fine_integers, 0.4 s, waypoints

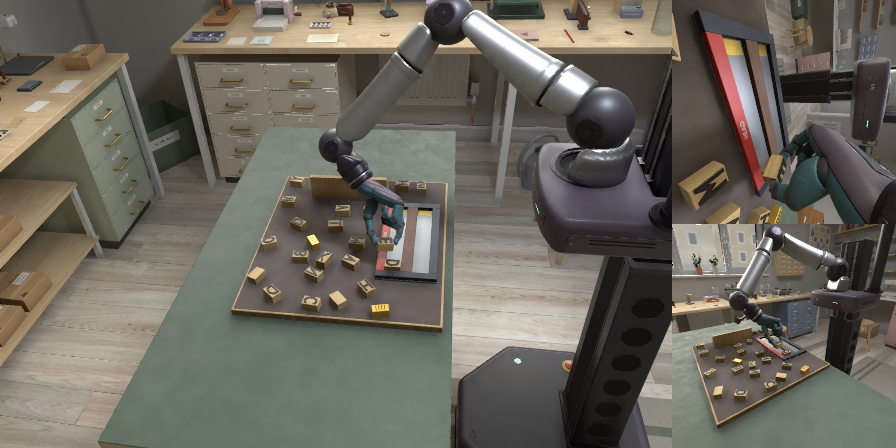R 457 27 82, -7 64 -76, -96 -24 -12, 19, tips 15 23 124, 16 69 125, 7 45 63, -10 42 56, -22 41 51. Base. Camera 336 1000 901, 18 -77 -62, -98 -18 -7
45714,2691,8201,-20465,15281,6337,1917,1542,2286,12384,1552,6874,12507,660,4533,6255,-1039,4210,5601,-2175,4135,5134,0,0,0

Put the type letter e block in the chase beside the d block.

43557,3231,6615,-18229,17279,5321,410,1636,3638,12091,1646,5658,12221,663,4459,6235,-1062,4237,5562,-2133,4132,5135,-7,-12,0
